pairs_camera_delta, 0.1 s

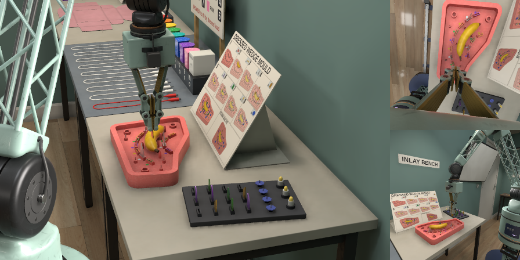R -114 -23 1717, 1 91 41, 96 -12 25, 1. Base. Camera 1653, 0 -91 -42

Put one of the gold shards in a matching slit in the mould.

position x=-30 y=-12 z=+36 rotation rx=+0.9 ry=-2.0 rz=-0.4 grip=-1 | base forward=+0 left=+0 turn_left=+0.0
